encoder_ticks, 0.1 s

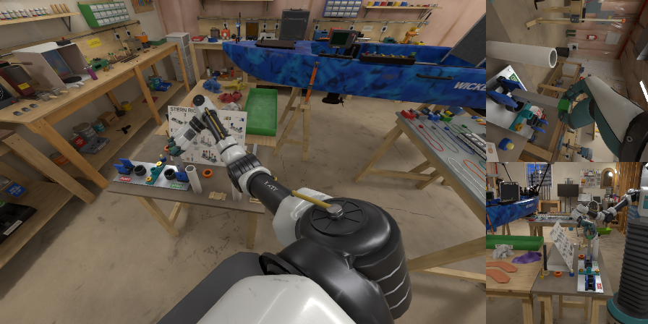R joints 52 15 60 73 -102 -135, 633 -171 1071, 61 51 -61, -64 77 0, 18, tips 16 28 124, 24 62 126, 7 62 125, -11 43 56, -22 42 51. Torso joints 444. Base. Head -41 47. Camera 54 -57 1546, 51 -45 -73, -66 -75 0
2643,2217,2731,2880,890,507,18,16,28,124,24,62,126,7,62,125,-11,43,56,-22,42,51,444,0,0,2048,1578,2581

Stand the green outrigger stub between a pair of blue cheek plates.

2636,2212,2696,2870,906,468,4,19,52,116,22,48,121,6,53,120,-11,43,56,-22,41,51,444,0,0,2048,1580,2581
